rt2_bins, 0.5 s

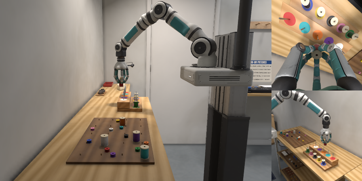R 551 -369 185, 0 1 -100, 42 91 1, 25, tips 0 -20 146, 19 -6 147, 12 17 147, -12 16 147, -20 -7 147. Base. Camera 455 1190 396, -1 -98 -18, -100 1 1

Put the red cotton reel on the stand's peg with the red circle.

0 111 41 146 128 128 125 238 128 128 128 128 128 128 128 128 128 128 128 128 128 128 128 128 128 128
